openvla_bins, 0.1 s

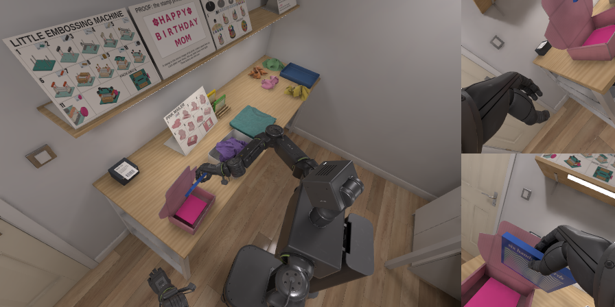R -149 122 1023, -54 65 54, -79 -60 -7, 9, tips 12 25 105, 17 47 105, 4 46 106, -11 45 102, -24 44 92. L -274 503 869, -26 48 84, 63 74 -24, 30, tips 12 -18 104, 18 -61 105, 3 -61 105, -11 -61 102, -23 -63 92. Base. Camera 1169, 12 -63 -77

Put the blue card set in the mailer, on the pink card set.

122 141 137 132 123 131 0 128 128 128 128 128 128 128 128 128 128 128 128 128 128 128 128 128 128 128 128 128 97 128 128 128 128 128 128 128 128 128 128 128 128 128 128 128 128 128 128
